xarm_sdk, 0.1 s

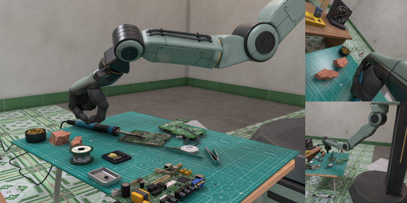R 713 -372 48, -10 -14 -99, 37 -92 9, 0, tips 22 42 129, 25 68 131, 8 53 79, -13 51 70. Camera 1086 389 289, -60 -77 -22, -79 62 0
arm.set_servo_cartesian([713.0, -371.6, 47.6, 174.6, 8.3, 21.1])
arm.set_gripper_position(0)
arm.move_thumb(22.4, 41.8, 129.0)
arm.move_index(24.7, 68.4, 130.8)
arm.move_middle(8.3, 53.4, 79.4)
arm.move_ring(-13.4, 50.7, 70.3)

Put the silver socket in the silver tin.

arm.set_servo_cartesian([720.7, -353.2, 51.5, 169.8, 0.8, 21.8])
arm.move_thumb(23.4, 48.8, 126.0)
arm.move_index(25.7, 61.4, 127.8)
arm.move_middle(8.3, 53.4, 76.4)
arm.move_ring(-13.3, 50.8, 69.1)
